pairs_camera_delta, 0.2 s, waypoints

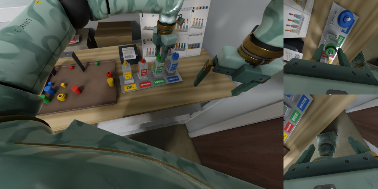R 244 -25 311, 0 51 86, 95 27 -16, 110. L 92 -190 477, 0 51 86, 40 79 -47, 46. Base. Head 18 60. Camera 458, 0 -50 -87

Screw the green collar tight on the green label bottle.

R: position x=+0 y=+0 z=+0 | L: position x=+0 y=+0 z=+1 rotation rx=+0.0 ry=-9.8 rz=-16.9 | base forward=+0 left=+0 turn_left=+0.0
